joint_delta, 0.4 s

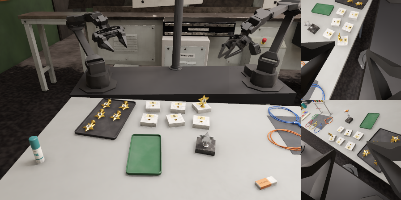R joints 36 -57 139 8 43 176, 248 -312 255, 62 56 -55, 63 -77 -8, 66. L joints 54 -25 125 17 36 134, 249 156 212, 28 -66 -70, -95 -10 -28, 66. Camera 1206 -180 526, -87 0 -49, 1 100 0

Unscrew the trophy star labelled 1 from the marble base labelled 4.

L502571422476560208500
